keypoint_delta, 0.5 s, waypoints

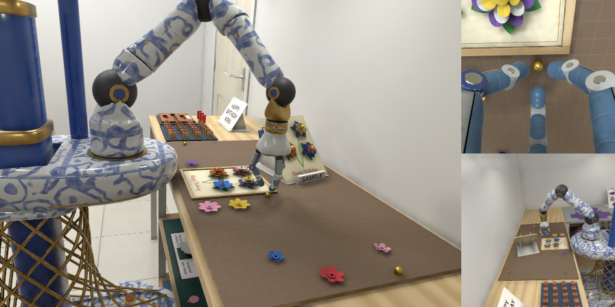R 132 350 804, -1 100 0, 97 1 -24, 25, tips 0 -20 147, 18 10 147, -18 10 147. Base. Camera 402, 2 32 95, 100 -7 0

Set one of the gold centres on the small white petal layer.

R501527499504500500496500502t500500500i500500500m500500500 B500500500
